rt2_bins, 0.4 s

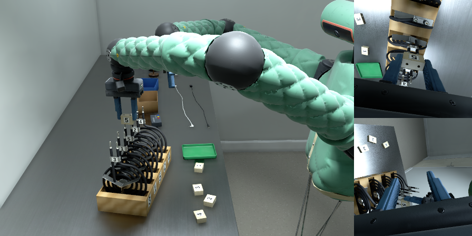R 655 79 359, -22 84 -50, -12 48 87, 52. L 786 178 261, -1 -1 -100, 100 -4 -1, 40. Camera 420 1325 795, 16 -90 -42, -99 -16 -2

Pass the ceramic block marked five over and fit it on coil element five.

0 128 128 128 128 128 128 134 128 128 116 128 128 128 255
